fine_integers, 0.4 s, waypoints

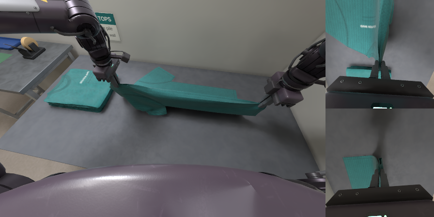R 392 -401 182, 6 -1 -100, -98 18 -7, 4. L 504 209 182, 7 -1 -100, -98 19 -7, 6. Base. Head 0 57. Camera 125 -1 568, 54 0 -84, 0 -100 0
39219,-40095,18182,-19817,23840,-819,424,50415,20877,18237,-19735,23862,-791,626,0,0,0,-15,9988

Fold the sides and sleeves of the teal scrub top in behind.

39541,-40172,18806,-19825,23858,-661,0,50713,20781,18833,-19758,23894,-744,669,-3,18,0,-21,9988
